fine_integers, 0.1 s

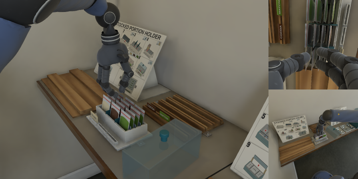R 705 -104 119, 10 2 -100, -99 -6 -10, 12, tips 0 -18 177, 15 16 178, -15 16 178. Base. Camera 343 -853 518, 45 78 -44, 86 -50 -1
70467,-10414,11897,-22238,21028,-879,1195,0,-1802,17687,1517,1639,17799,-1517,1646,17798,0,0,0

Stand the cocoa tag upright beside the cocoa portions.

75017,-11745,11743,-22552,21321,-464,1171,0,-1776,17679,1517,1600,17793,-1517,1607,17792,-5,-9,0
